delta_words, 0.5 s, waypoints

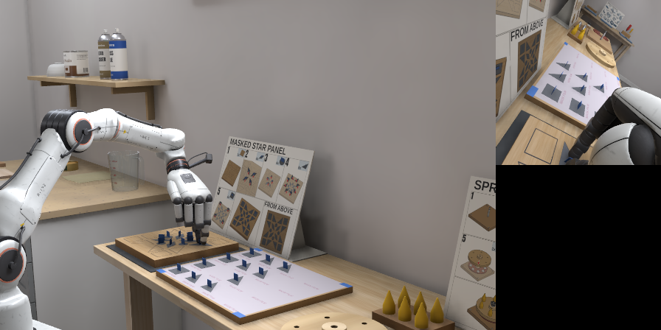R -143 518 1857, 5 100 -7, 43 -8 -90, 0, tips 21 57 176, 23 77 179, 9 64 89, -15 61 79, -31 60 72. Base. Camera 563, 0 17 99, 100 3 0

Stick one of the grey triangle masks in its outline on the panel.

R up 12 near 3 cw 2 open 4t501490501i499507500m500496511r500497508l501496510 B500500500
